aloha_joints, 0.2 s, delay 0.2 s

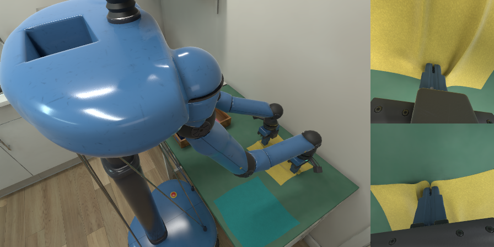R joints 9 24 70 0 -93 -98, 572 -290 13, 0 0 -100, -100 2 0, 2. L joints -32 46 31 0 -76 -60, 577 -93 13, 0 0 -100, -100 2 0, 2. Torso joints 679. Base. Camera -97 -540 920, 30 63 -71, 87 -49 -7
[-0.554, 0.796, 0.541, 0.000, -1.334, -1.040, 0.02, 0.151, 0.412, 1.214, 0.003, -1.624, -1.702, 0.02, 0.679, 0.000, 0.000, 0.000]

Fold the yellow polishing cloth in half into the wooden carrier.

[-0.552, 0.804, 0.505, -0.002, -1.306, -1.042, 0.05, 0.153, 0.415, 1.189, 0.003, -1.601, -1.704, 0.03, 0.687, 0.000, 0.000, 0.000]
